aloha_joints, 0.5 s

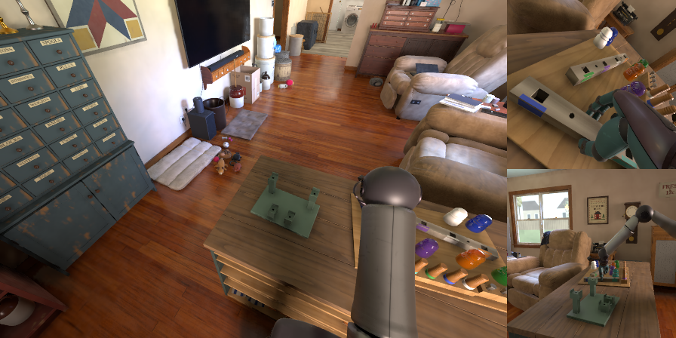R joints -9 61 -12 75 -39 42 107, 657 -94 37, 1 0 -100, 27 -96 0, 37, tips 15 19 124, 24 71 125, 6 72 125, -10 40 66, -22 39 60. Torso joints 686. Base. Camera 19 188 796, 66 30 -69, 41 -91 0
[-0.152, 1.063, -0.216, 1.316, -0.686, 0.741, 1.870, 0.39, 0.015, 0.019, 0.124, 0.024, 0.071, 0.125, 0.006, 0.072, 0.125, -0.010, 0.040, 0.066, -0.022, 0.039, 0.060, 0.686, 0.000, 0.000, 0.000]

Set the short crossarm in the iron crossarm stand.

[-0.152, 1.063, -0.215, 1.316, -0.686, 0.741, 1.870, 0.18, 0.019, 0.065, 0.107, 0.021, 0.048, 0.118, 0.005, 0.050, 0.116, -0.010, 0.040, 0.061, -0.020, 0.039, 0.055, 0.686, 0.000, 0.000, 0.000]
